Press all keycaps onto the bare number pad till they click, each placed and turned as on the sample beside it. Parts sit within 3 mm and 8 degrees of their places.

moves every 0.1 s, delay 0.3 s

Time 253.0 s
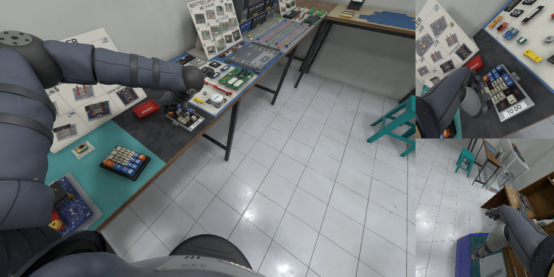C551 R675581221500600500592500538096t515488623i521606624m504606625r487607622l472604602e595546157 L475607370500600499576500435005t517468606i518440608m506455565r490458557l478459552e422534326

L502502501500500500500
hold
hold
hold
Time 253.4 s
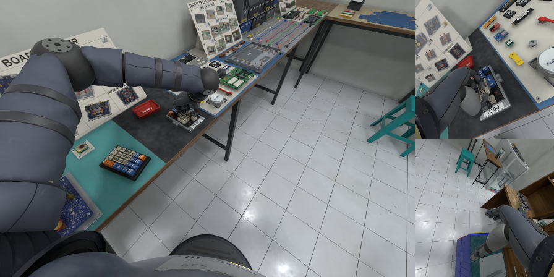C551 R675580221500600500592500538096t515488623i521606624m504606625r487607622l472604602e595546157 L483611375500600500578500438005t517468606i518440608m506455565r490458557l478459552e432537329

hold
L499501500501499500500
L499503499
L499505499500499500500
L499505500
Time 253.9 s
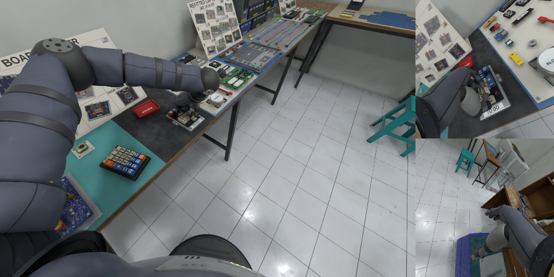C551 R676580221500600500592500538096t515488623i521606624m504606625r487607622l472604602e595546157 L483611375500600500578500438005t517468606i518440608m506455565r490458557l478459552e432537329

L500504500
L500503500t501497499i500504499
Lt500499500i500501500
Lt500501500i500499500
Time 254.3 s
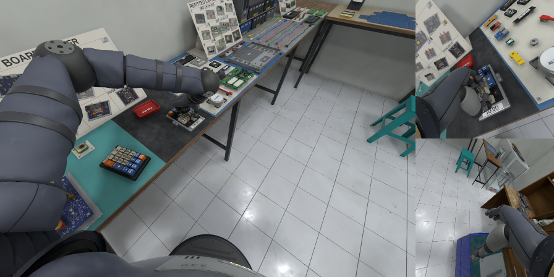C551 R676580221500600500592500538096t515488623i521606624m504606625r487607622l472604602e595546157 L483612375500600500579500439005t517468606i518440608m506455565r490458557l478459552e432538329

L500498500t500502500i500497500
L501494498499500499500t500504501i500496500
L510492491495500493500t500505500i500495500
L517492485491500488500t499510501i499489500m500501504r500501504l500500502
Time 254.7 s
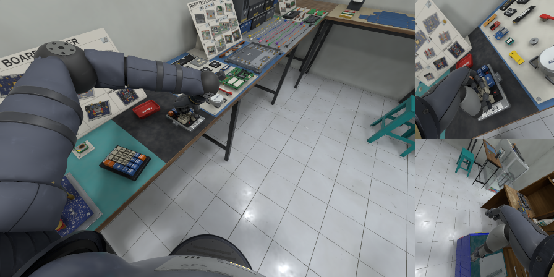C551 R675580221500600500592500538096t515488623i521606624m504606625r487607622l472604602e595546157 L483613375500600500579500439006t518468607i518440608m506455565r490458557l478459552e432539330

L513495488493500491500t499508500m500501507l500501503
Lt499505499i499494499m500501507
Lm500500505r500500502l501502503
Lr500500502l501501503
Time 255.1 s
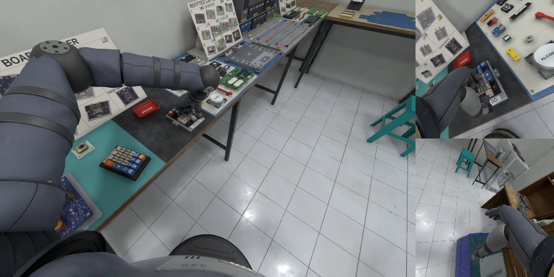C551 R675580221500600500592500538096t515488623i521606624m504606625r487607622l472604602e595546157 L487610371509599493579489439015t517475607i518433608m506456566r490458558l478459553e430538329

hold
Lm500500501r499500502l500500502
Lr499500502
hold
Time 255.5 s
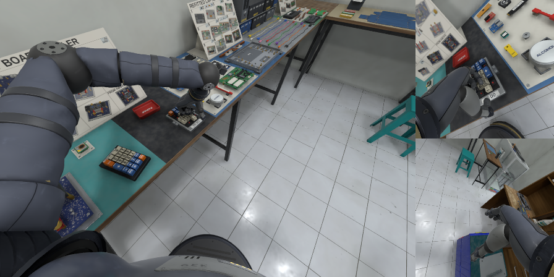C551 R675580221500600500592500538096t515488623i521606624m504606625r487607622l472604602e595546157 L488610369512599491578485440023t517480606i517427607m506456573r490459563l479461557e430538329

Ll500500501
L500504500r500501501
L500508500499500499500
L501512499
L501512499r500500501e503503501
L501515499i499499502
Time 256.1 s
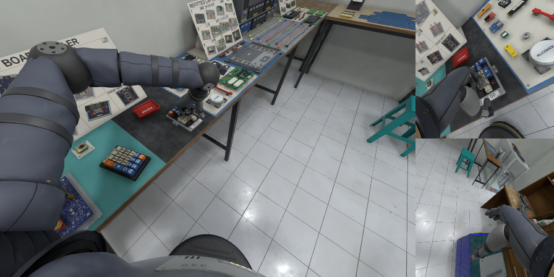C551 R675580221500600500592500538096t515488623i521606624m504606625r487607622l472604602e595546157 L488610370512599491578485440023t517480606i517427607m506456574r490459565l478461559e430539329

L502518498499500500500
L502517498i499498504
Li499497506
Li499497507
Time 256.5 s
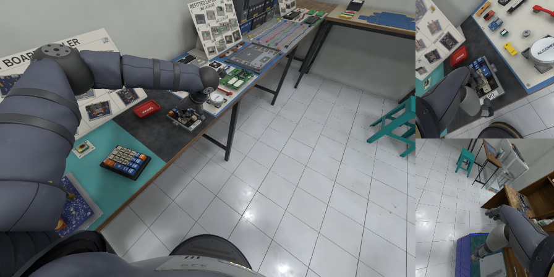C551 R676581221500600500592500538096t515488623i521606624m504606625r487607622l472604602e595547158 L488613370512599492578485440022t517480606i517428604m506456574r490459566l478461560e431540330

Li498496508
L502514498i498496508
L502503499i498495508
L498492500497501500500t500496500i499500505
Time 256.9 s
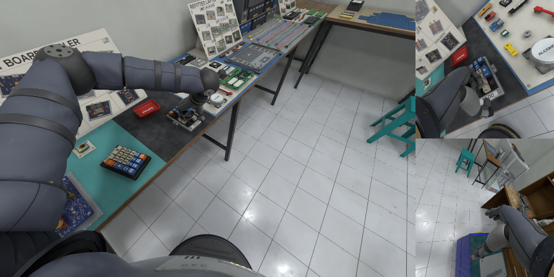C551 R676581221500600500592500538096t515488623i521606624m504606625r487607622l472604602e595547158 L488613371511599494579487440022t516479606i517429604m506456574r490459566l478461560e431540330

L486487502502504505500t501495500i501505501
L473484502508507510500i501507498
L465485492507512508500t500497500e470482489
L460489481503516503500e453484482
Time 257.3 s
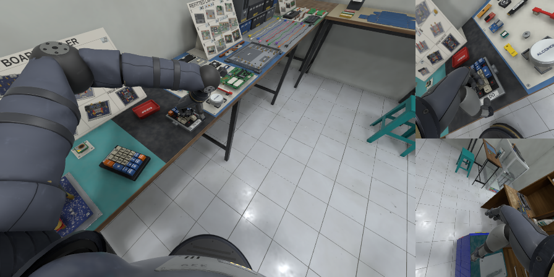C551 R675580221500600500592500538096t515488623i521606624m504606625r487607622l472604602e595546157 L487610370510599493578488439021t517478606i516427610m506456574r490459566l478461560e430539329

L452493473500521501500i500501499e437490472
L446497469499524500500t500498500e428497461
L443499466500525500500t500501500i500503499m500500499r500500499e422505448
L443500465500526500500t501499500i500501500m500500501r500501500e425514436
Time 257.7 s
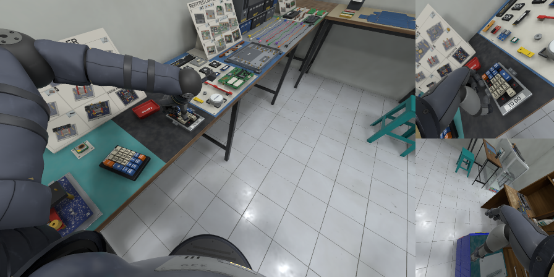C551 R675581221500600500592500538096t515488623i521606624m504606625r487607622l472604602e595546157 L471605365500600500565500424014t517474606i517433608m506456574r490459566l478461560e417532325

L445501466499525500500i500502499m500500499e431522425
L447500468499524500500i500499500m500500501
L450501469500523500500
L451501470500522500500r500499500
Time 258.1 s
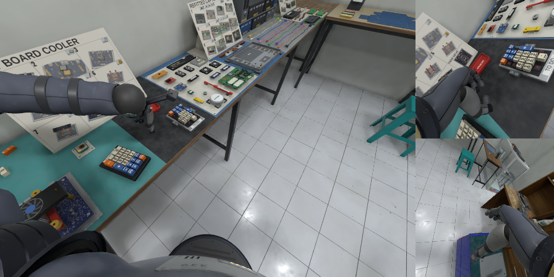C551 R676580221500600500592500538096t515488623i521606624m504606625r487607622l472604602e595547157 L447605351500600500532500405012t517473606i517435608m506457574r490460566l478461560e386534303

L449501471500523500500e484541406
L445501473500524500500e496523412
L441501475499524501500e503500428
L441499481500523501500e506494447
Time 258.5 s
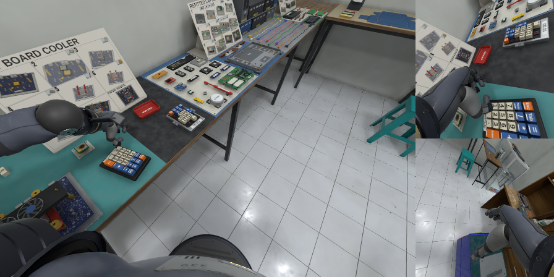C551 R676580221500600500592500538096t515488623i521606624m504606625r487607622l472604602e595546157 L426605338501600500498500400012t518472606i518434607m506457575r490460566l478461560e365551265

L441499486500522501500
L439500488500520500500
L437501489500517500500e503507489
L436501489500510500500e502508495
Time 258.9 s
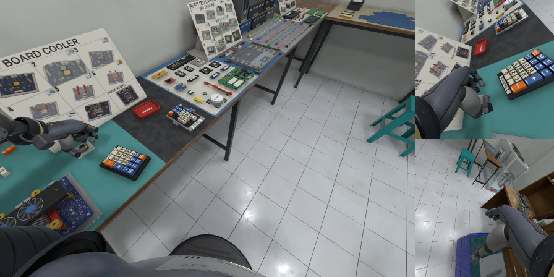C551 R675580221500600500592500538096t515488623i521606624m504606625r487607622l472604602e595546157 L401605329500600500465500406012t518472606i518434607m506457575r490460566l478461560e365555234

L437500488e502508496
L439500489
L442501490
L444501490
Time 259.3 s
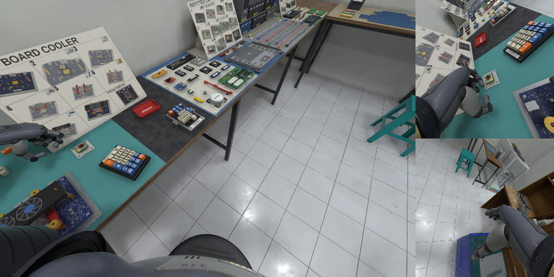C551 R676580221500600500592500538096t515488623i521606624m504606625r487607622l472604602e595547157 L373604324501600500447500415012t518472606i518434607m506457575r490459566l478461560e366557227

L446502491
L451506492
L457509493
L469510494
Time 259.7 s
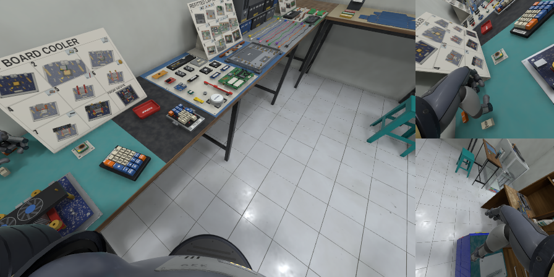C551 R676580221500600500592500538096t515488623i521606624m504606625r487607622l472604602e595546157 L348605319501600500447500415012t518472606i518434607m506457575r490459566l478461560e366558229

L480509496
L491505498
L498501500
hold
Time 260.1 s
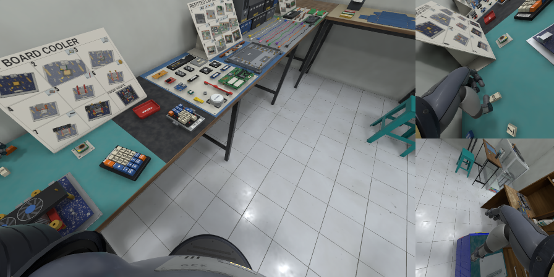C551 R676580221500600500592500538096t515488623i521606624m504606625r487607622l472604602e595546157 L332609317501600500447500415012t518472606i518434607m506457575r490459566l478461560e365558236

hold
hold
L501509498
L503517497
